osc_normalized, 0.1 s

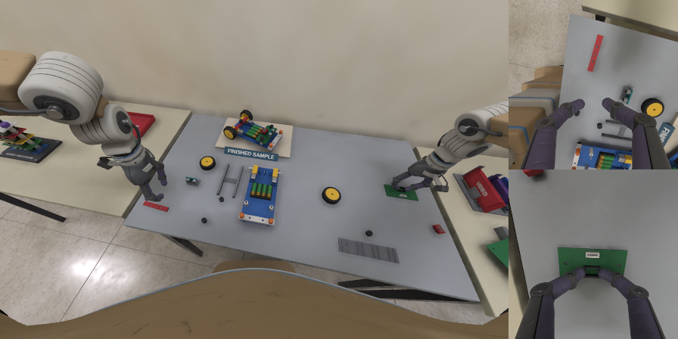R 407 -546 818, 0 0 -100, 19 98 0, 19, tips 0 -20 145, 0 16 146. L 338 267 935, 1 0 -100, 100 7 1, 26, tips 0 22 146, 0 -21 147. Base. Head 0 54. Camera 93 -1 1375, 58 0 -81, 0 -100 0

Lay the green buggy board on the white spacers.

[0.000, 0.000, 0.000, 0.000, 0.000, 0.000, 1.00, 0.000, 0.000, 0.000, 0.000, 0.000, 0.000, 0.000, 0.000, 0.000, 0.000, 0.000, 0.000, 0.60, 0.000, 0.000, 0.000, 0.000, 0.000, 0.000, 0.000, 0.000, 0.000, 0.000, 0.000]
